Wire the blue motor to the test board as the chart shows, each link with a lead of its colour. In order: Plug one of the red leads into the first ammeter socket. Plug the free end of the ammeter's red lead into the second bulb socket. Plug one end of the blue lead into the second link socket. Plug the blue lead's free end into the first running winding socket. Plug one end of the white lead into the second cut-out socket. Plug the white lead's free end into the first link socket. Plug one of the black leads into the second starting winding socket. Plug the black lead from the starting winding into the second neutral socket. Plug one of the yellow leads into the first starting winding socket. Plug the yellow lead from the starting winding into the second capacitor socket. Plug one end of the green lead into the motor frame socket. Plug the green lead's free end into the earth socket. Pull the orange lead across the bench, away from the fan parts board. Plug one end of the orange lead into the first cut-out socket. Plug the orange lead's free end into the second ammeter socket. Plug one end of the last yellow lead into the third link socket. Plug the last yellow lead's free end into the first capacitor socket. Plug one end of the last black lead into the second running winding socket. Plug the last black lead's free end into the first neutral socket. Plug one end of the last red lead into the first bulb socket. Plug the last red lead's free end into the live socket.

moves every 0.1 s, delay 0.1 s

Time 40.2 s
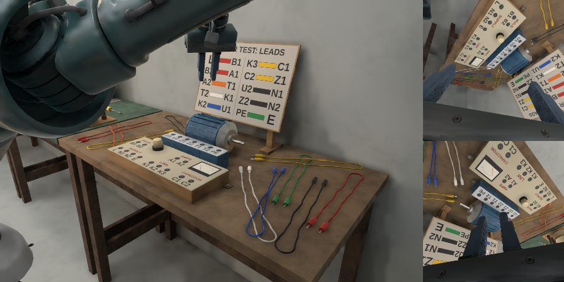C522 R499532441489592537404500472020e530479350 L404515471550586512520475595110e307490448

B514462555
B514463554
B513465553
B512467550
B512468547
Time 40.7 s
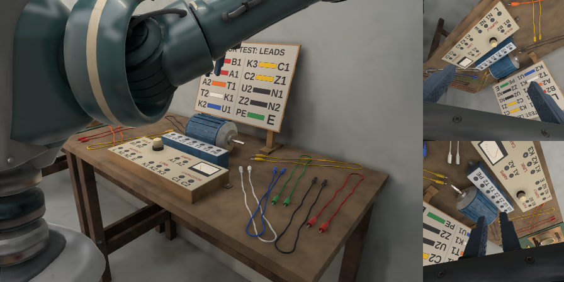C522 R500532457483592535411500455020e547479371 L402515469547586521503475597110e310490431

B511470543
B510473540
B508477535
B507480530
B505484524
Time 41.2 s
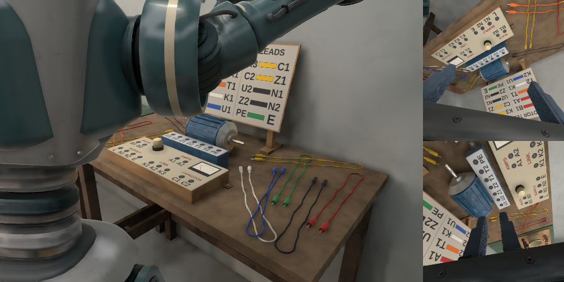C522 R500532470478592532419500442020e559479393 L401515468543586528488475596110e316490415

B504488518
B503492512
B502496506
hold
hold
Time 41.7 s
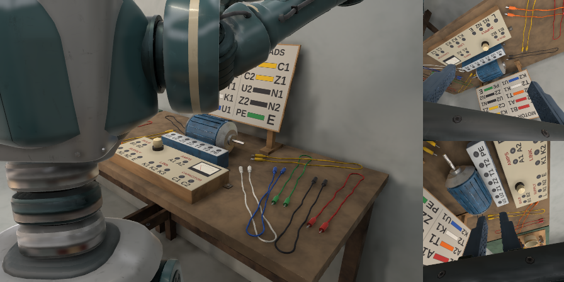C522 R499532475476592530422500438020e563479403 L400515467542586530483475595110e319490409

R501500499
R506503494496503502500
R514508486491507505500
R527515475486512508500e519526481
R537521465483515509500
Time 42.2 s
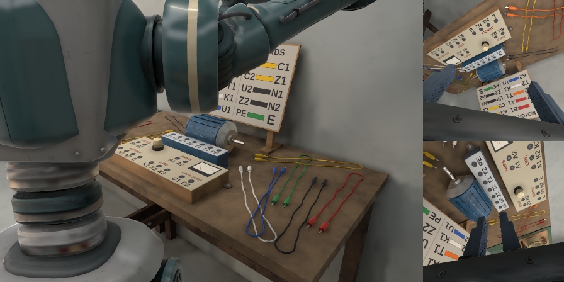C522 R503535471474593524418491444020e565481400 L400515467542586530483475595110e319490409

R543524460481516509500e522539466
R544525458479516508500e518538464
R544526457479516507500
R545528457478515505500
R545529458477515504500
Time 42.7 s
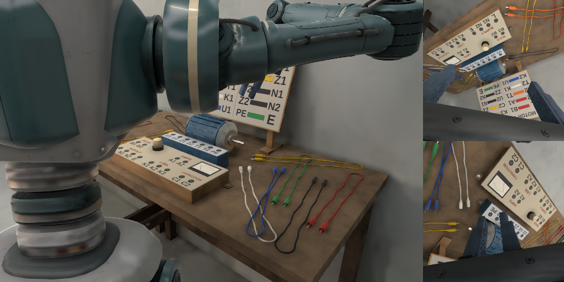C522 R526548449463593499409464479020e576501382 L400515467542586530483475595110e319490409

R544529459477515503500
R543531459477515501500
R543532459477515500500
R542534461477514498500
R541536462476513497500e501501494
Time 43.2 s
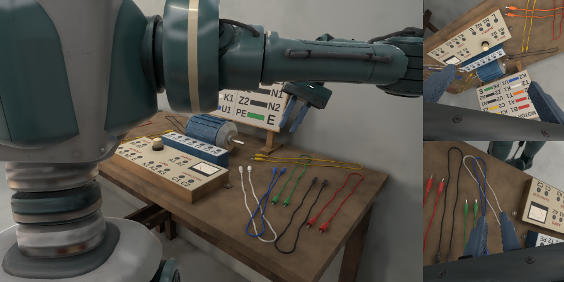C522 R550564427455585473411461522020e577514368 L400515467542586530483475595110e319490409

R539539463476513497500e501496502
R538541465476513496500e502495511
R534545468476511494500
R528547472477510493500
R519544480482508493500e498506536 Le500499500
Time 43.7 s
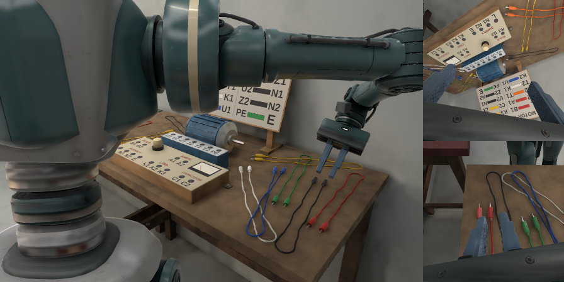C522 R570587408452571448418485555020e577513371 L400515467542586530483475595110e319490409

R511538488487505495500e496513532
R505530492492503497500
R502519497
R500508499
hold
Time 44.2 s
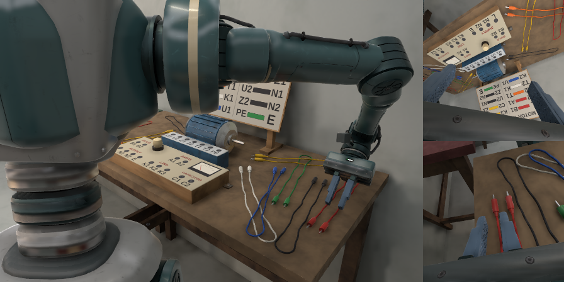C522 R574602403452564440422500562020e575517385 L400515467542586530483475595110e319490409

hold
hold
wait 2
R493501492
R485503484500501500500
R482509480
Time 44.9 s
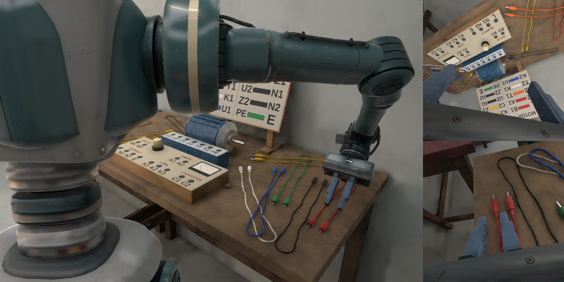C522 R573602402453564440422500562020e576517384 L400515467542586530483475595110e319490409

R484515482500501500500
R490517489
R497515496
R500512500
R500509501
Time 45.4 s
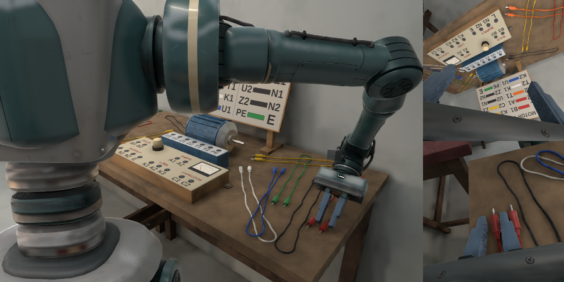C522 R567610394452564440423500563020e576518382 L400515467542586530483475595110e319490409

hold
hold
hold
R500504500501500500480
hold
hold
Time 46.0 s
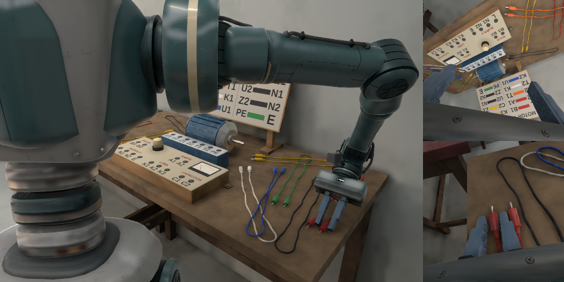C522 R567611394451564440423500563017e576518382 L400515467542586530483475595110e319490409

hold
R499502501
R499493501
R498481501502501499500
R496461502504501497500
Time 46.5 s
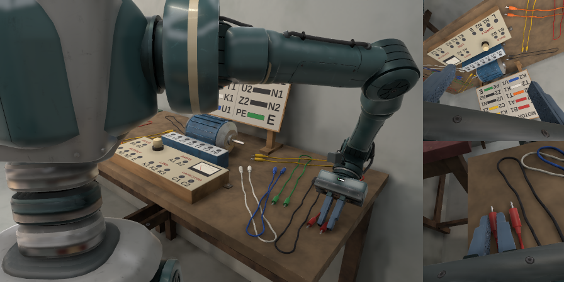C522 R567610394451564440423500563011e576518381 L400515467542586530483475595110e319490409

R493447504507500494500
R487441509512500489500
R481443515515500486500
R471451524516500485500
R461461531517501485500
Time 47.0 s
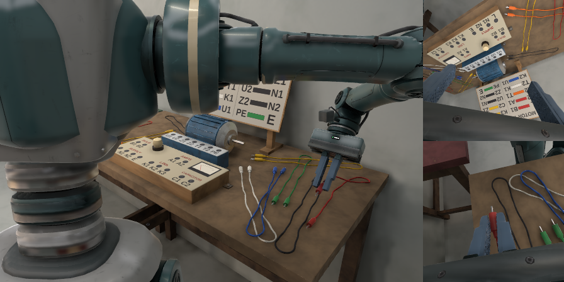C522 R561583398463581454423501564011e576511354 L400515467542586530483475595110e319490409

R454475537517501485500
R451489540517500485500
R448497542518500485500
R448500542518500486500
R448501543518500486500
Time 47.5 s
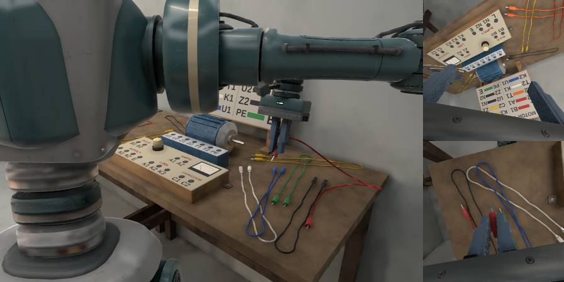C522 R534572420492599487424502564011e577511366 L400515467542586530483475595110e319490409

R448502543519501485500
R448502543519501485500e483499591
R448501543518500486500e468497596
R448501543518500486500
R448502542518501485500
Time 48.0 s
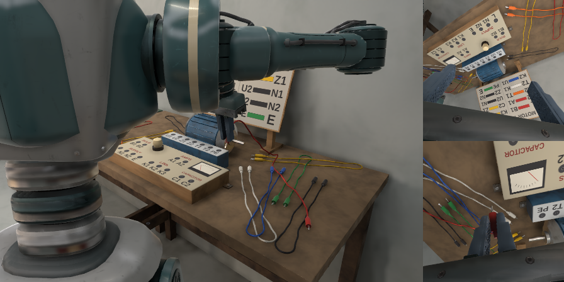C522 R509573440517597517424502565011e569511404 L400515467542586530483474595110e319490409

R449504542518501485500
R450509541517500486500e424504560
R453520537514499488500e428502545
R460529533511499492500e437509529
R472534523506500496500
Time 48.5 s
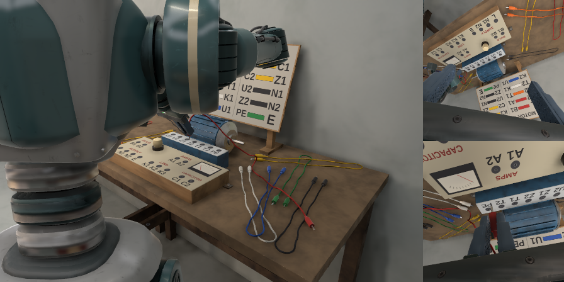C522 R481577462541579546425501566011e532513441 L400515467542586530483475595110e319490409

R485535512
R494528505
R499519502
R500509500
hold
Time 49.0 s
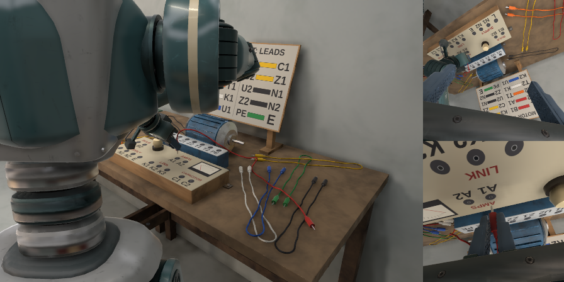C522 R473592469543575550425500566011e518522444 L400515467542586530483475595110e319490409

hold
hold
hold
hold
R499503501500500499500
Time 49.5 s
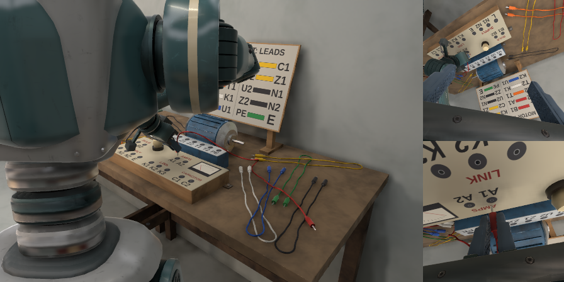C522 R473593469543575550425500566011e519523444 L400515467542586530483475595110e319490409

R499506501
R499507500
R500505500
R500505500
R500505500
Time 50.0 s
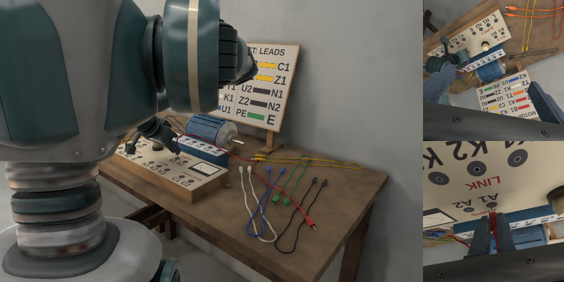C522 R473596469544575550425500566011e518524444 L400515467542586530483475595110e319490409

R500504500
hold
R501502500
hold
hold
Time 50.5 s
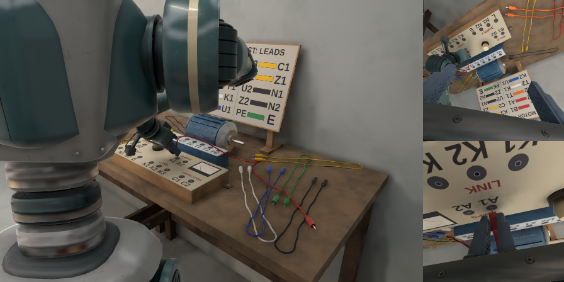C522 R473597469544575550425500566011e517525444 L400515467542586530483475595110e319490409

R501505500
R501509500
R501511500
R501512500e497503500
R501514500
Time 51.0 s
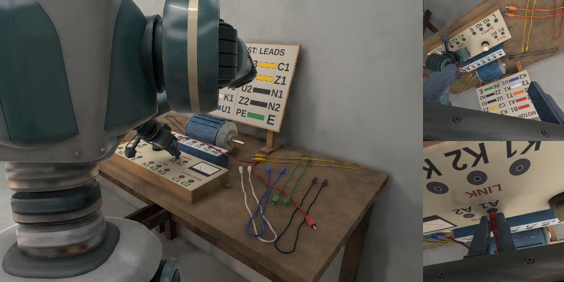C522 R472598469544574551425500566011e517526444 L400515467542586530483474595110e319490409

R501514500
R501513500
hold
R501508499
R501504499
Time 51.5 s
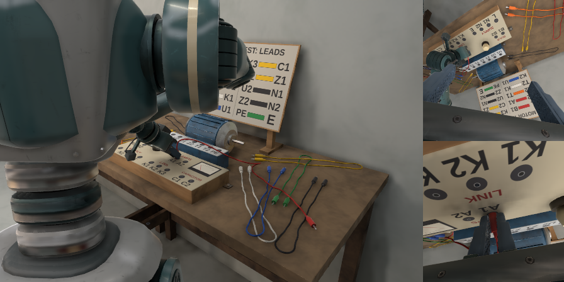C522 R473599469545573552425500566011e515526444 L400515466542585530483474595110e319490409

R501502499
R501500499
hold
hold
hold
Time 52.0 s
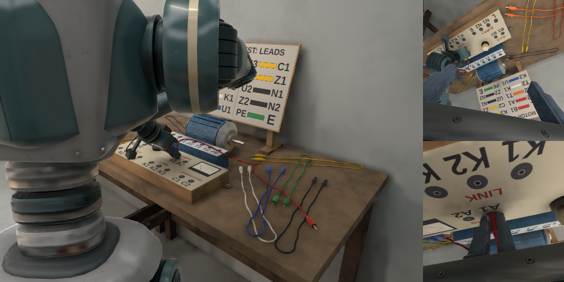C522 R473599469544574550425500566011e517526444 L400515467542586530483475595110e319490409

hold
hold
hold
R501500499499500500510
R501500499499500500509
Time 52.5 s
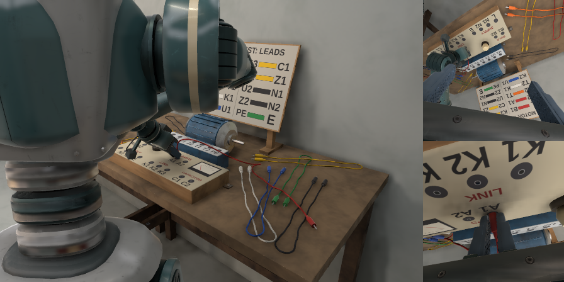C522 R473599469544575550425500566011e517526444 L400515467542586530483475595110e319490409

hold
hold
R497496498
R493489493
R489475488
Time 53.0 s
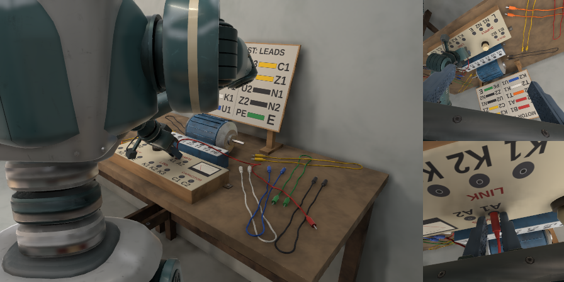C522 R473599469544575550425500566020e517526444 L400515467542586530483475595110e319490409

R485458484e491478506
R496450482497499499500e497456506
R518453479491498498500e515443499 Le500501501
R539465475483497498500e536444488
R554480469475496498500e555460477
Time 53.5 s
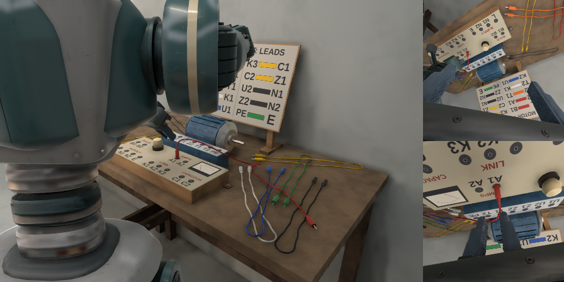C522 R471578460544577546423505564020e517509446 L400515467542586530483475595110e319491409

R561491466471494498500e564480468
R561496465470493500500e566492460
R561498464470492502500e563498452
R562499464470492503500
R562499465470492505500
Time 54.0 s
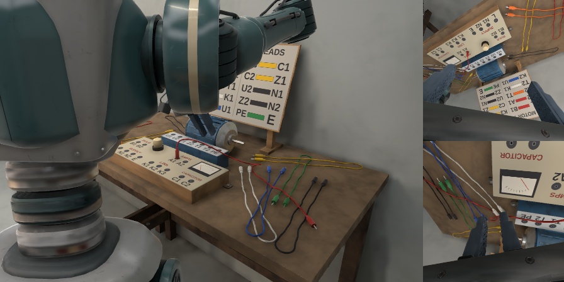C522 R506571441541591504416536541020e556498421 L400515467542586530483475595110e319491409

R562499464470491507500
R561500465472491508500
R562502465472492510500
R560508466472492511500
R556520467473493513500
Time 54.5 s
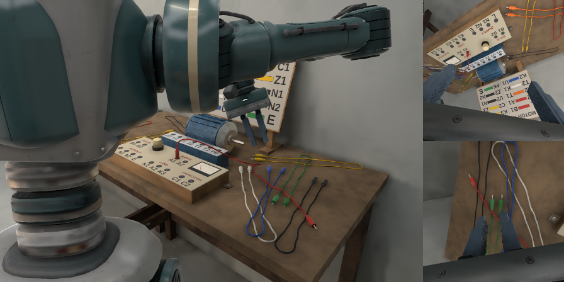C522 R535571425531589466407536509020e573504395 L400515467542586530483475595110e319491409

R549534471473493514500
R539546476474494516500
R526549483478495515500
R515545489483496512500
R507536494490498507500
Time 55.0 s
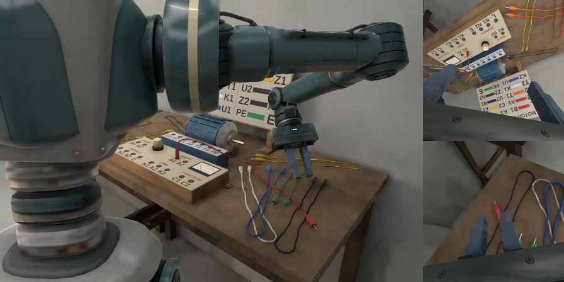C522 R558589411515570430401508487020e574512391 L400515467542586530483475595110e319491409

R503524497496499503500
R501513499
hold
hold
hold
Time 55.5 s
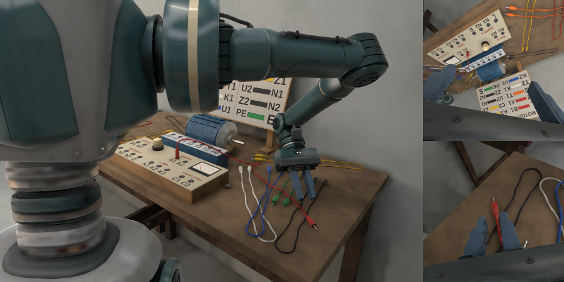C522 R560601409512563423401500484020e571516398 L400515467542586530483475595110e319491409

hold
R502501490
R503504480
R503511475501499500500e506505480
R502518477e504508484
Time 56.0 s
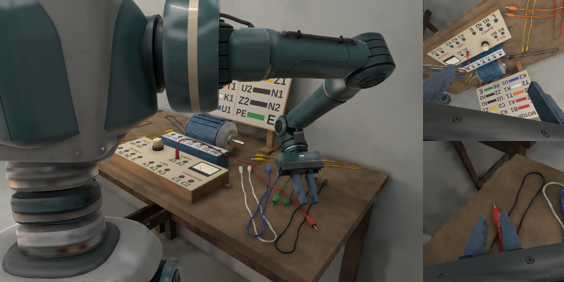C522 R561602404512564424401500484020e573516395 L400515467542586530483475595110e319491409

R502519486
R501516496
R500512500
R499508500
R500504500
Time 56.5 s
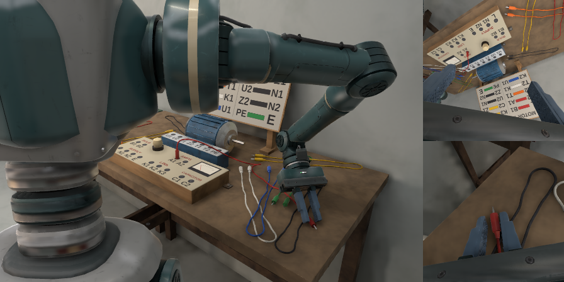C522 R562610399513564424401500483020e573519393 L400515467542586530483475595110e319491409

hold
hold
hold
R500503500500499500480
hold
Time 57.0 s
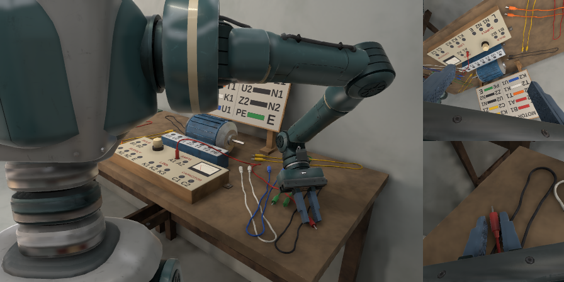C522 R561611399513564424401499483018e573520394 L400515467542586530483475595110e319491409

R501502500501500499500
hold
R502501500
R502493500
R501481500
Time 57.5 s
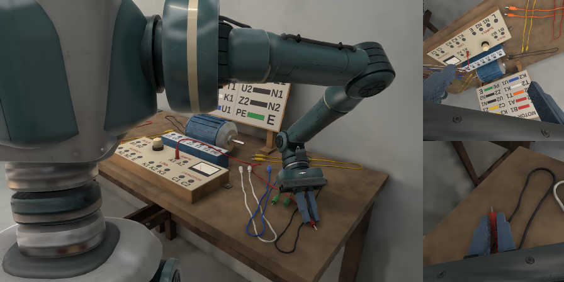C522 R562610399513564424401500483011e573519393 L400515467542586530483475595110e319491409

R497461502503500499500
R493445505508500498500
R487439509513501497500
R480441515516502497500
R469449524517502497500
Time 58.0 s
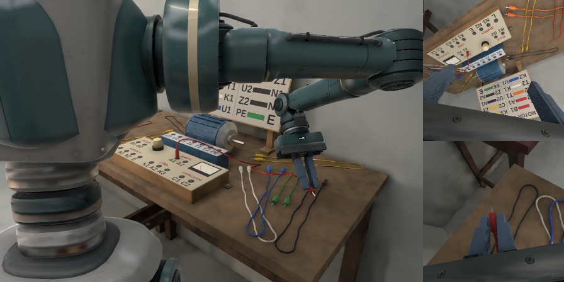C522 R557586402515575435401506484011e577513377 L400515467542586530483475595110e319491409

R460460532518502496500
R453475538518502497500
R448488542519502498500e495490543 Le500500500
R445497544519502498500
R445500545520503499500
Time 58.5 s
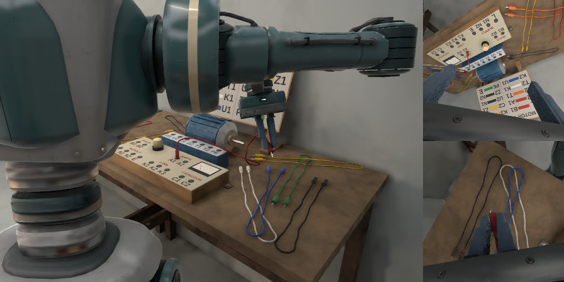C522 R534571421518591464402516491011e576510384 L400515467542586530483475595110e319491409

R445502544520503500500
R446502544520503500500
R445502545520502500500e470491553
R445502546520502501500
R445501546520503501500
